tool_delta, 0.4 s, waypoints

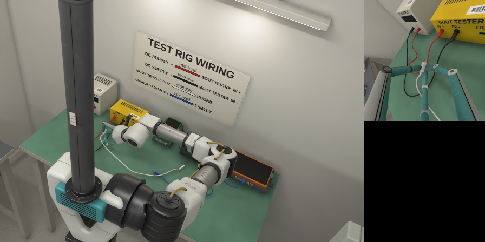R -177 1162 1104, -53 62 58, 61 75 -25, 2, tips 0 -14 198, 5 1 200, -2 2 199. Base. Camera 1233, 11 68 73, 99 -16 0

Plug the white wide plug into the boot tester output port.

R507509506532499516540t500525490i462479477m533479479 B500500500
